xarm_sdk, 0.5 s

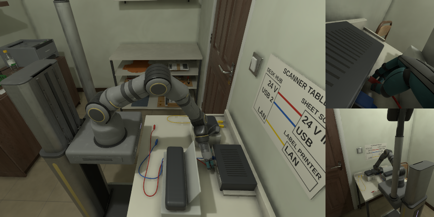R 516 -52 811, 27 -6 -96, -8 -100 4, 6, tips 12 30 104, 21 48 106, 5 49 105. Base. Camera 329 -545 1494, -4 81 -59, 100 4 -2
arm.set_servo_cartesian([515.5, -52.0, 811.3, 177.4, -15.9, -3.8])
arm.set_gripper_position(63)
arm.move_thumb(12.1, 30.2, 104.0)
arm.move_index(21.1, 48.4, 105.6)
arm.move_middle(5.2, 49.1, 105.1)
base.move(0.0, 0.0, 0.0)

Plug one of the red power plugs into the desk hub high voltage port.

arm.set_servo_cartesian([524.0, -51.8, 814.5, 177.3, -11.7, -3.9])
arm.set_gripper_position(0)
arm.move_thumb(17.0, 50.2, 96.0)
arm.move_index(18.3, 37.1, 101.3)
arm.move_middle(4.7, 39.2, 99.9)
